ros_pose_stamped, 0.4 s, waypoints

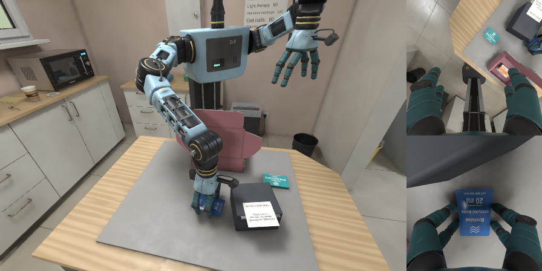R 573 -351 922, 0 0 -100, 67 -75 0, 59, tips 19 -37 131, 19 39 131, -19 38 131, -19 -37 131. L 519 3 1245, 0 0 -100, 0 -100 0, 112, tips 19 66 131, 19 -66 131, -19 -66 131, -19 66 131. Base. Camera 911 -518 1420, -76 36 -54, 46 89 -4
right_pose: {position: {x: 0.5731, y: -0.3506, z: 0.9225}, orientation: {x: 0.934, y: 0.357, z: -0.001, w: 0.000}}
right_gripper: {position: 0.0594}
right_thumb: {thumb_x: 0.0187, thumb_y: -0.0370, thumb_z: 0.1310}
right_index: {index_x: 0.0186, index_y: 0.0386, index_z: 0.1313}
right_middle: {middle_x: -0.0186, middle_y: 0.0384, middle_z: 0.1312}
right_ring: {ring_x: -0.0186, ring_y: -0.0370, ring_z: 0.1312}
left_pose: {position: {x: 0.5187, y: 0.0027, z: 1.2451}, orientation: {x: -1.000, y: 0.000, z: 0.001, w: 0.001}}
left_gripper: {position: 0.1117}
left_thumb: {thumb_x: 0.0186, thumb_y: 0.0661, thumb_z: 0.1310}
left_index: {index_x: 0.0186, index_y: -0.0661, index_z: 0.1310}
left_middle: {middle_x: -0.0186, middle_y: -0.0661, middle_z: 0.1310}
left_ring: {ring_x: -0.0186, ring_y: 0.0661, ring_z: 0.1310}
base: {forward: 0.0000, left: 0.0000, turn_left: 0.000}

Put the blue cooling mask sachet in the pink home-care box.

right_pose: {position: {x: 0.5734, y: -0.3508, z: 1.0135}, orientation: {x: 0.934, y: 0.357, z: -0.002, w: -0.001}}
right_gripper: {position: 0.0440}
right_thumb: {thumb_x: 0.0187, thumb_y: -0.0316, thumb_z: 0.1304}
right_index: {index_x: 0.0186, index_y: 0.0287, index_z: 0.1304}
right_middle: {middle_x: -0.0186, middle_y: 0.0288, middle_z: 0.1307}
right_ring: {ring_x: -0.0186, ring_y: -0.0274, ring_z: 0.1302}
left_pose: {position: {x: 0.5194, y: 0.0025, z: 1.2449}, orientation: {x: -1.000, y: 0.000, z: 0.001, w: 0.001}}
base: {forward: 0.0002, left: 0.0000, turn_left: 0.000}
